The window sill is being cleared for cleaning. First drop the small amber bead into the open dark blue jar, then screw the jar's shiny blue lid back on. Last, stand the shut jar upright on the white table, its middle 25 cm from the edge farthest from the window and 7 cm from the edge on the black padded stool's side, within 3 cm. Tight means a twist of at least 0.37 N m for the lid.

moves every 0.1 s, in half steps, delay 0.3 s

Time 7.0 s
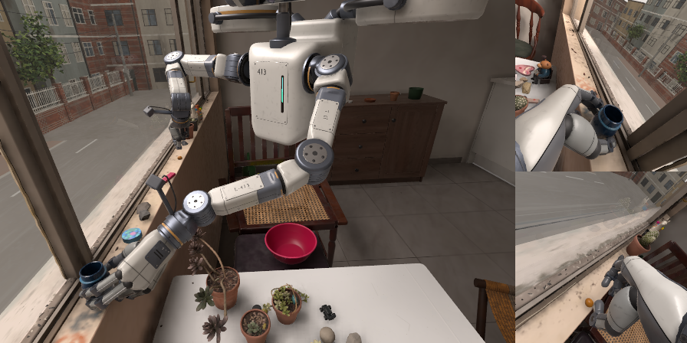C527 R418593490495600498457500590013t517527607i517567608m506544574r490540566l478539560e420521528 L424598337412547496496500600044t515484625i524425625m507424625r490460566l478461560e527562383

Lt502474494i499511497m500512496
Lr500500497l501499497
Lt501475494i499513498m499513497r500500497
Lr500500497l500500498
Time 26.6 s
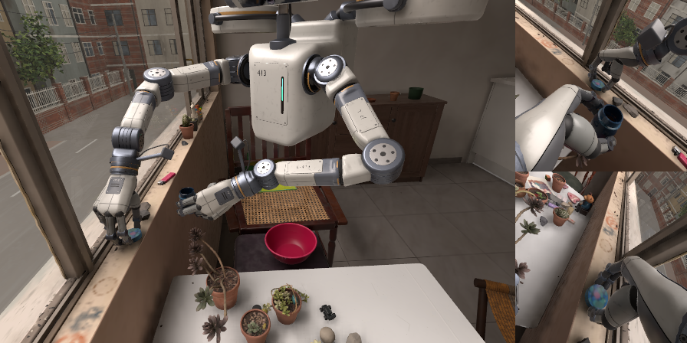C527 R421600373500600500489500401035t515521624i524571625m506571625r490540563l479539557e423530461 L451596399426547547554500584040t516482624i524427625m507426625r490457556l478458551e564562381

hold
Rr500501497l500500498
hold
hold
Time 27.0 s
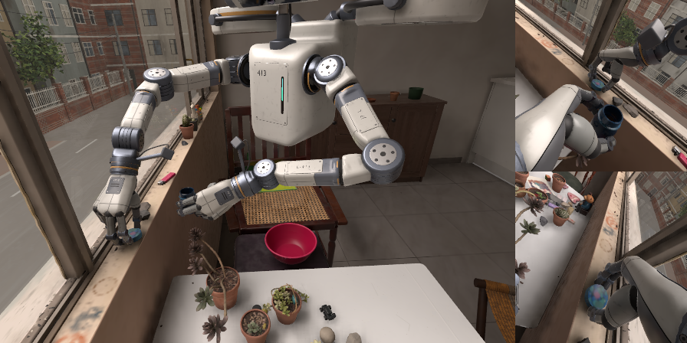C527 R421600373500600500489500401035t515520624i525570625m506571625r490540560l479540554e423530461 L451596399426547547554500584040t515482624i524427625m507426625r490457556l478458551e564562381

R500498500r500501499l500501499
R500492500
R507476504
R515458507r499501499l500501499
R525440516 Lt503475494m499512497
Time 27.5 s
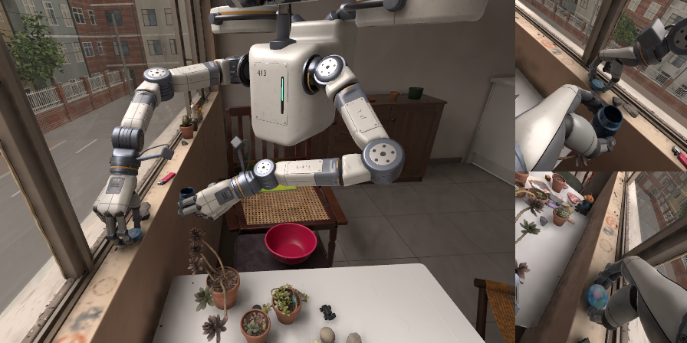C527 R421600373500600500489500401035t515520624i525570625m506571625r490541557l479540552e423530461 L451596399426547547554500584040t515482624i524427625m507426625r490457556l478458551e564562381

R539426525
R551424539501496498500
R556434548501492498500
R562448553501488498500
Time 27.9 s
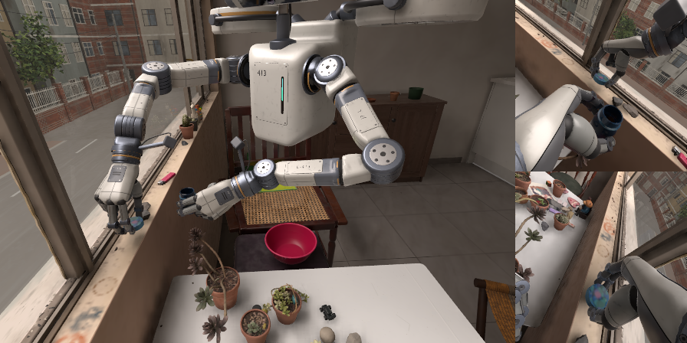C527 R425591375500600500489500401034t515521624i525570625m506570625r490542556l478541551e421524464 L451596399426547547554500584040t515482624i524427625m507426625r490457556l478458551e564562381

R566460559501486498500
R558474552501486498500
R543490539501488498500
R525498524501492498500
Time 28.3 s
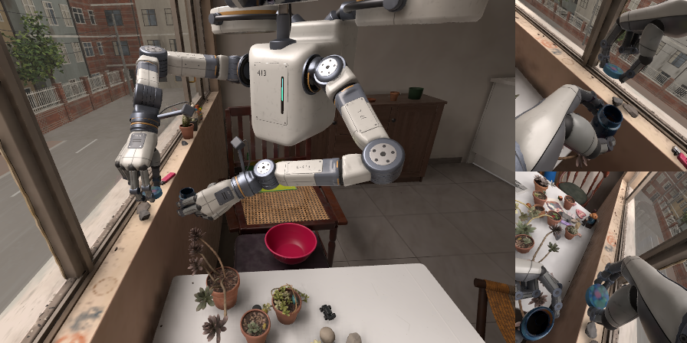C527 R437577385500600499494499400035t515520624i525570625m506570625r490542556l478542551e418513473 L451596399426547547554500584040t516482624i524427625m506426625r490457556l478458551e564562381

Re502492501
hold
hold
R509512508
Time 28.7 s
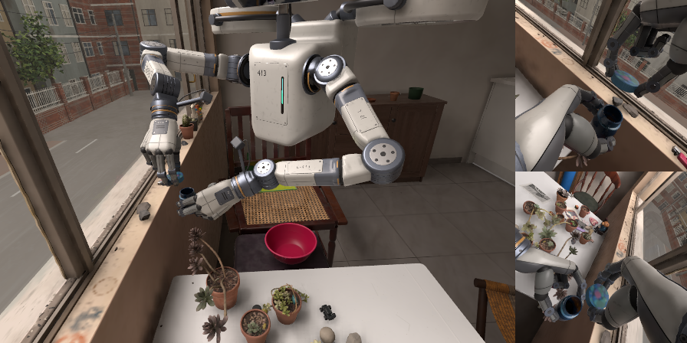C527 R446573394500600500502500400035t515520624i525570625m506570625r490542556l478542551e416511478 L451596399426547547554500584040t516482624i524427625m506426625r490457556l478458551e564562381

R518522516
R520526517
R517528517
R511528512
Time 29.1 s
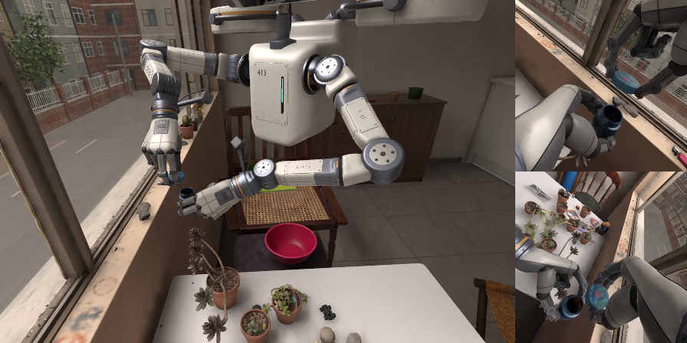C527 R447574395500600500503500400035t515520624i525570625m506570625r490542556l478542551e416510478 L451596399426547547554500584040t516482624i524427625m506426625r490457556l478458551e564562381

R508522506t503521496i497489498r500501500
R505514504
hold
hold
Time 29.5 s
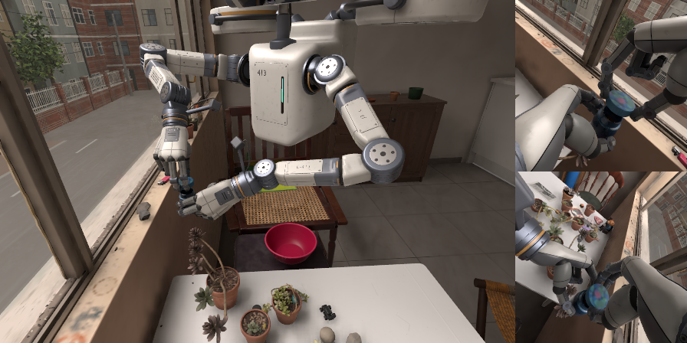C527 R450580398500600500503500400035t515520624i525570625m506570625r490542556l478542551e416513479 L451596399426547547554500584040t516482624i524427625m506426625r490457556l478458551e564562381

hold
R498500499
R497502497
R497504497
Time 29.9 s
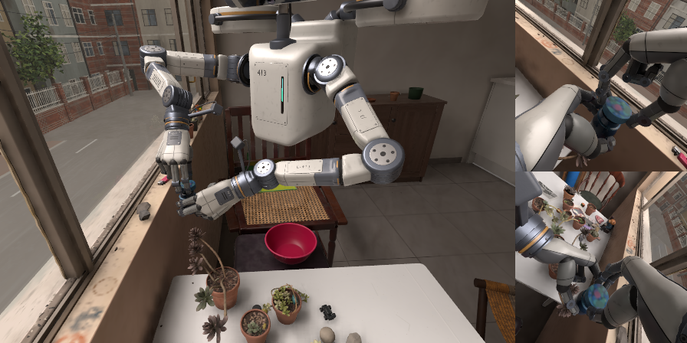C527 R451582398500600500503500400035t517520625i524570626m506570625r490543556l478542551e416514479 L451596399426547547554500584040t516482624i524427625m506426625r490457556l478458551e564562381

R498508499t501521495
R498510499
R500510500
R500510500
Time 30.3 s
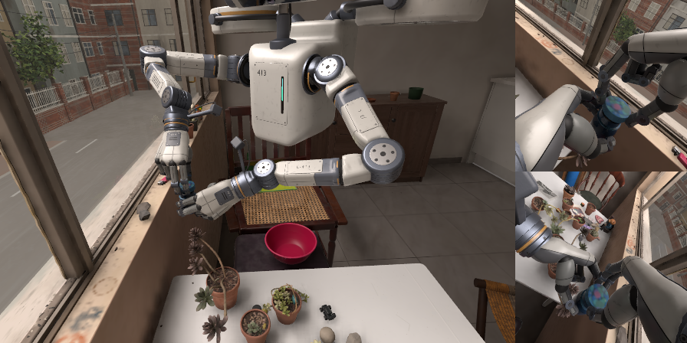C527 R450583398500600500503500400035t517520625i524570626m506570625r490543556l478542551e416514478 L451596399426547547554500584040t516482624i524427625m506426625r490457556l478458551e564562381

R500510500
R500508500t500521494m500491497
R500508500
R500508500
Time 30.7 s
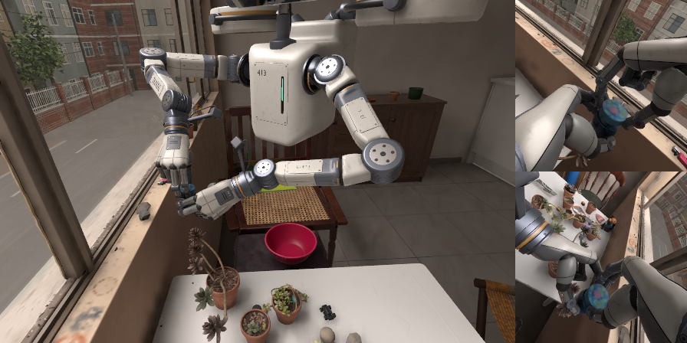C527 R450585398500600500503500400035t517520625i524570626m506570625r490543556l478542551e416516478 L451596399426547547554500584040t516482624i524427625m506426625r490457556l478458551e564562381

hold
R500500500 L500500500
hold
hold
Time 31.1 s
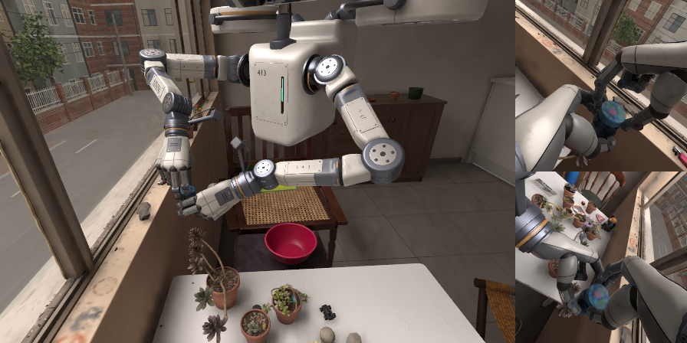C527 R450586398500600500503500400035t516520624i524570626m506570625r490543556l478542551e416517478 L452596399426547547554500584040t516482624i524427625m506426625r490457556l478458551e564562381

hold
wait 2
R500502503503536500500t499521495e503514487
R499500502502576501500
R499500502502594501500
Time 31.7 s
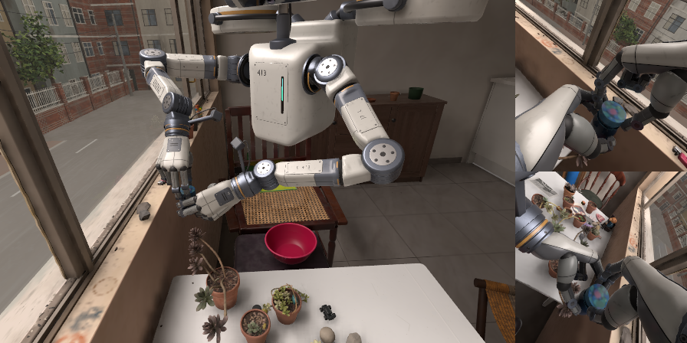C527 R450586398500600500503500400035t516520624i524570626m506570625r490543556l478542551e416517478 L451596399426547547554500584040t516482624i524427625m506426625r490457556l478458551e564562381

R498500499500602500500
R497502500502608501500t503521495
R499500502502610501500
R499500502502610501500
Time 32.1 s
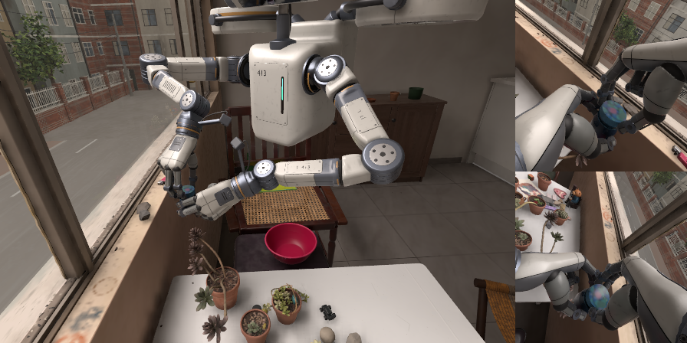C527 R450586398501600500450501414035t513521624i524570626m506571625r490543556l478542551e417520471 L451596399426547548554500584040t516482624i524427625m506426625r490457556l478458551e564562381

R500500503502610501500t504521495m500490497e562506427 Lt500475494i498513497
R502500501502608501500e566474432 Lt500478495i498512497m500510497e500500503
R500498500502608501500e562482443 Lt500483497i499509498m500508498
R500498500502610501500e549522458 Li499509498
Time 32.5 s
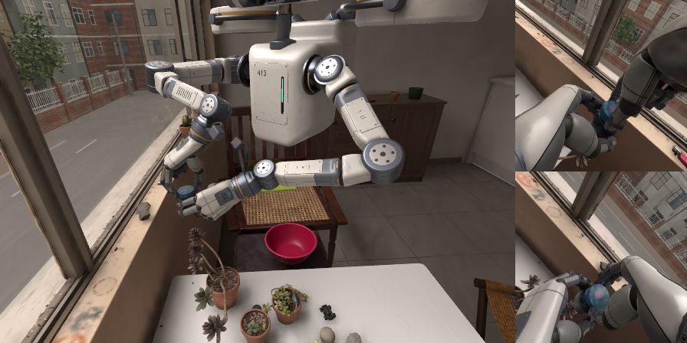C527 R450586398501600500402501479035t513521624i524570626m506571625r490543556l478542551e427524455 L452596399426547548554500584040t516482624i524427625m506426625r490457556l478458551e564562381

R500500500500608500500t504520495
R500500500500578500500t502510499i499495499m500495499 Lt501481496m500509497
R500496500499534502500t499500500i500501500m500501500e513496490 Lt501482497
R500498500t499498500i500502500m500502500
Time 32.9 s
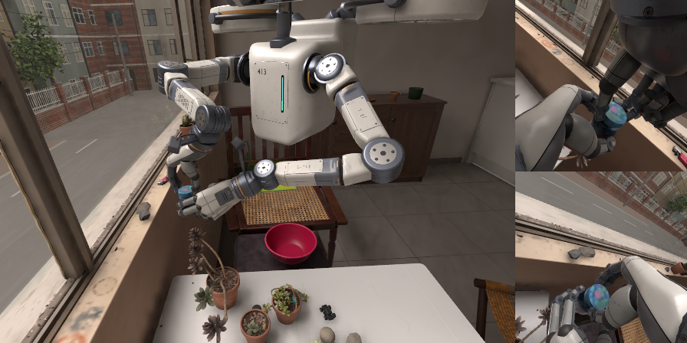C527 R450586399500600501418500557035t514520624i524570626m506571625r490543556l478542551e440523442 L452597399426547547554500584041t515482624i524427625m506426625r490457556l478458551e564562381

Rt500496500i500504500m500504500 Lt502481496
Rt501495500i500508500m500506500r500499502l500499502 Lt501482497m500508498
Ri500506500r500497503l500499503
Rt501500500r500498506l501497504
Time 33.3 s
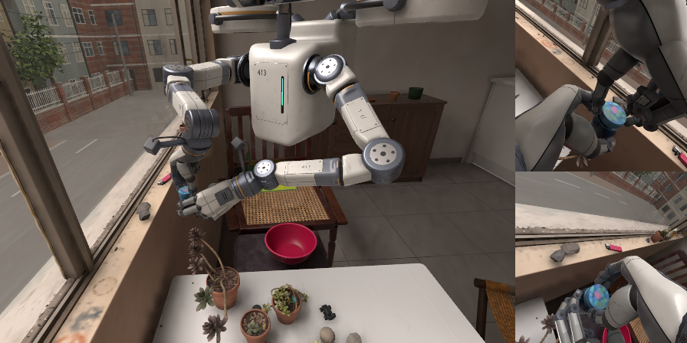C527 R450586398500600500435500576039t513518624i524572626m506573625r490543556l478542551e444525440 L452596399426547547554500584041t515482624i523427625m506426625r490457556l478458551e564562381

Rr500499504l501499505
R500500500501472498500i500499500r500500503
R500502500501428498500r500500502l500501503e470490519
R498502499500398500500r500500502l500500502e454492532
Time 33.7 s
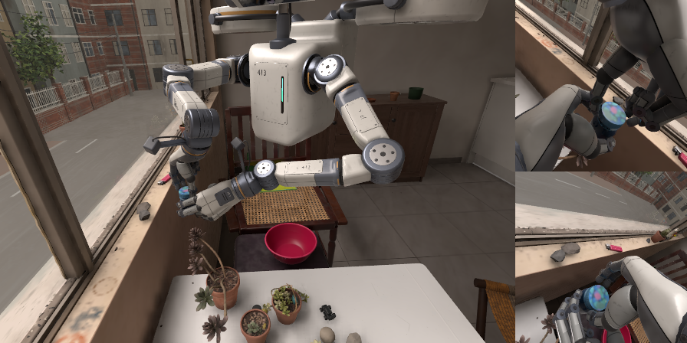C527 R450586398500600500435500576049t514515624i524579626m506578626r490540561l478539555e444525440 L452597399426547547554500584041t515482624i523427625m506426625r490457556l478458551e564562381

R498500499498392499500r500500502
R500498500498392499500r500500502
R500500500500392500500r500500502l501500501
R500500500501392498500
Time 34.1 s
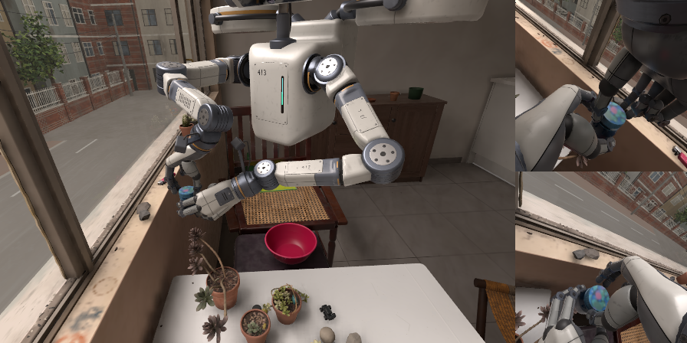C527 R450586398500600500404500530047t515516624i524578626m506578626r490540564l478539559e439524443 L452596399426547547554500584041t515482624i523427625m506426625r490457556l478458551e564562381

R502500501501394498500
R502500501498394499500
R503500500498392499500 Lt502482496
R501500498500398497500
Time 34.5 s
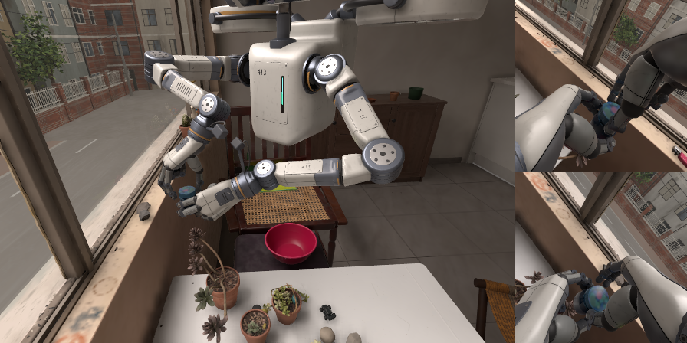C527 R450586398500600501413501450047t515515624i524578626m506578626r490540566l479539560e427517455 L451596399426547547554500584041t515482625i523427625m506426625r490457556l478458551e564562381

R500502500501410498500 Lt503480496m500509498
R498500499498420499500 Li499510498
R500498497498450499500
R498500499 Lt501481496
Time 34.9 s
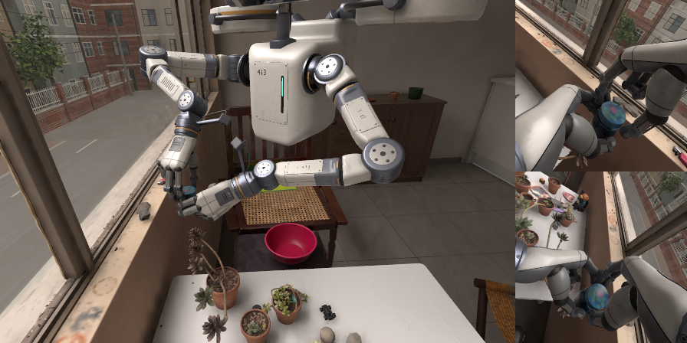C527 R450586398500600501473501404047t515516624i524577626m506578626r490540566l479539560e418515471 L452596399426547547554500584041t515482624i523427625m506426625r490457556l478458551e564562381

R500502500m501500500
hold
R500500500500500500500
hold
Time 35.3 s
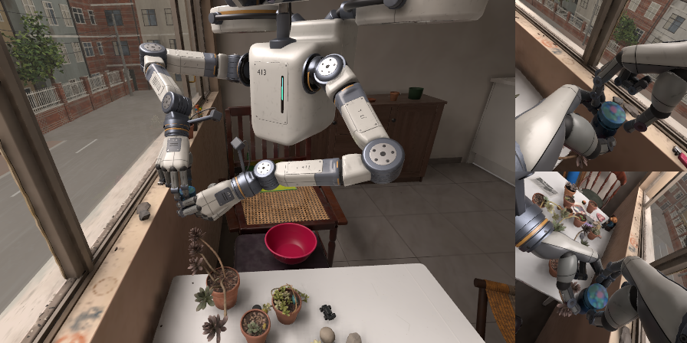C527 R450586398500600501503501400047t515516624i524577626m506578625r490540566l479539560e416513476 L452596399426547547554500584041t516482624i523427625m506426625r490457556l478458551e564562381

Rt500505500i500494500m500495500 Lt502477495i499511497m500511497
Lt502473494i498513497m500513496
Rt500505500i500494500m500495500 Lt502472493i498514497
Rt500499500i500498500m500495500
Rt500499500m500495500 Lt502474494i499513497
Rt500506499i500495499m500498499
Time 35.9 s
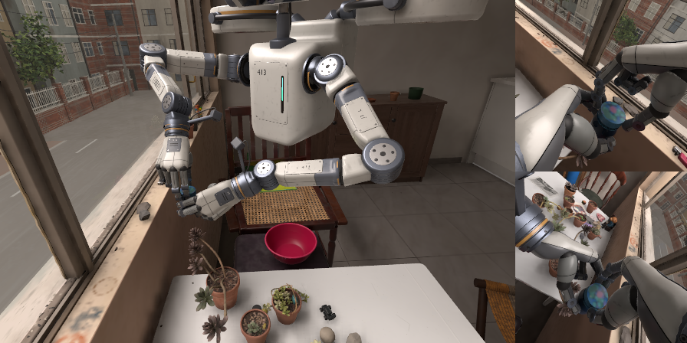C527 R450586398500600501503501400039t515519624i524573626m507573625r490540566l479539560e416513477 L451596399426547547554500584040t516482624i523427625m507426625r490457556l478458551e564562381

Rt502521495i499489497m499493497r500501498l500500498
Rt503534490i498483495m499487495r500500497
Rt504536488i498481494m499485494r500500497l501500497
Rt504535488i497480494m500484494r500500497
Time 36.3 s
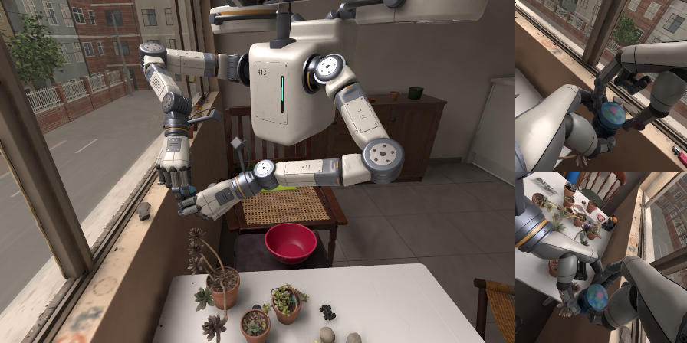C527 R450586398500600501503501400037t515519624i524571626m507571625r490540566l479539560e416513477 L451596399426547547554500584040t515482624i524428625m507426625r490457556l478458551e564562381

Rr500500497l501500498
Rm500485495r500500497l500500498
Rt503528492i498484496m500489496r500500497l500500498
R502500501500506500500t503525493i498485496m500490497l500500498
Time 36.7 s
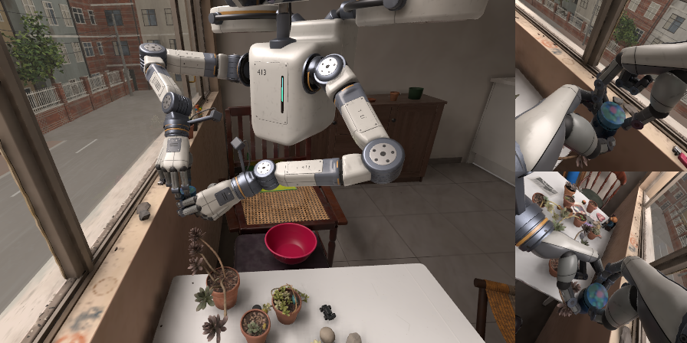C527 R450586398500600501503501400034t515521624i524571625m506569624r490540562l479539556e416513476 L452596399426547547554500584040t515482624i524428625m507426625r490457556l478458551e564562381

R502502501500538500500r500501497l500501498
R502502501500572500500l500501498
R500500500500588500500t504527492i498484496m500489496l500501498 Lm499512496
R500498500502592501500t504530491i498482495m500487495r500501499
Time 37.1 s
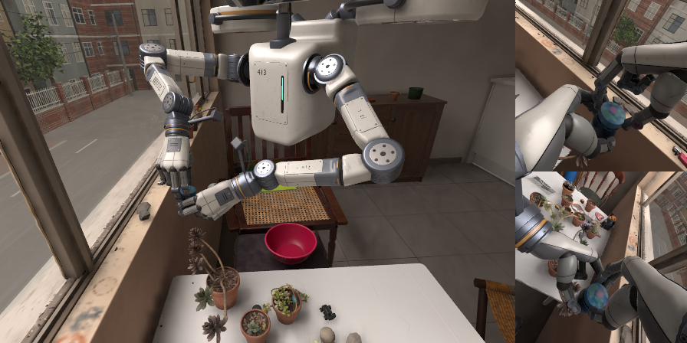C527 R450586398500600501497501400034t514521624i524571625m506570625r490540559l479540554e416513476 L452596399426547547554500584040t515482624i524428625m507426625r490457556l478458551e564562381

R500498500500594503500t505533489i497481495m500485495l500501499
R502500501500592503500t505535488i497480494m499485494r500501499
R502500501502592501500r499501499 Lt502472493i498513497m500513496
R502498501502592501500r499501499
